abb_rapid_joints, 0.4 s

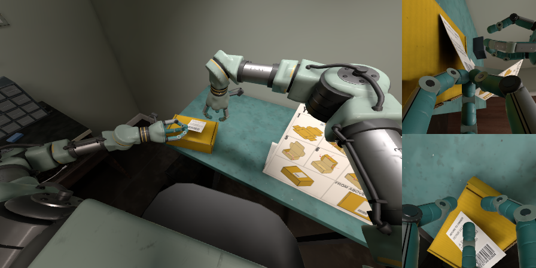R joints 100 -2 -99 74 -119 94 46, 563 97 139, 24 3 -97, -97 -3 -24, 36, tips 0 -26 147, 22 13 147, -22 13 147. L joints 18 72 -42 122 -43 8 -63, 467 213 111, 62 -76 -19, 33 3 94, 0, tips 0 8 146, 6 -4 145, -5 -4 146. Torso joints 350. Base. Head 17 49. Camera 100 26 542, 63 19 -75, 30 -96 0
T_ROB_R: MoveAbsJ [100.1,-2.3,-99.0,73.6,-119.0,93.8,46.3], vmax, fine, tool0;
T_ROB_R: g_MoveTo 35.6;
T_ROB_R: Set_thumb [0.0,-25.8,146.8];
T_ROB_R: Set_index [22.3,12.9,146.6];
T_ROB_R: Set_middle [-22.4,12.9,146.6];
T_ROB_L: MoveAbsJ [17.8,72.4,-41.8,122.5,-43.0,8.1,-63.2], vmax, fine, tool0;
T_ROB_L: g_MoveTo 0.0;
T_ROB_L: Set_thumb [0.0,7.7,146.3];
T_ROB_L: Set_index [5.8,-3.8,145.4];
T_ROB_L: Set_middle [-5.3,-3.7,145.8];
Set_torso [350.4];
Set_base [0.0,0.0,0.0];
Set_head [17.2,48.8];

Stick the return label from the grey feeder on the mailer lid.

T_ROB_R: MoveAbsJ [98.0,-11.1,-99.7,61.3,-118.6,93.0,43.4], vmax, fine, tool0;
T_ROB_R: g_MoveTo 35.8;
T_ROB_R: Set_thumb [0.0,-25.7,147.0];
T_ROB_R: Set_index [22.0,13.3,146.9];
T_ROB_R: Set_middle [-22.8,12.8,147.0];
T_ROB_L: MoveAbsJ [17.4,72.3,-41.3,122.4,-42.9,8.3,-63.4], vmax, fine, tool0;
T_ROB_L: g_MoveTo 1.1;
T_ROB_L: Set_thumb [0.0,-5.1,138.7];
T_ROB_L: Set_index [-8.3,4.7,135.4];
T_ROB_L: Set_middle [8.7,5.3,136.0];
Set_base [0.0,0.1,0.0];
